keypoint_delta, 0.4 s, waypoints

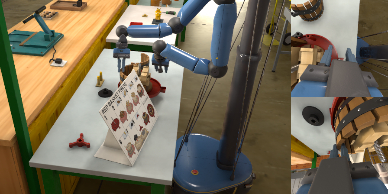R -115 834 1630, 0 84 -55, 100 1 2, 13. L 119 836 1664, 12 84 53, 97 0 -22, 45. Base. Camera 1761, 2 53 85, 100 -3 0

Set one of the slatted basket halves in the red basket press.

R500504502515502501488501500 L500500500 B500500500
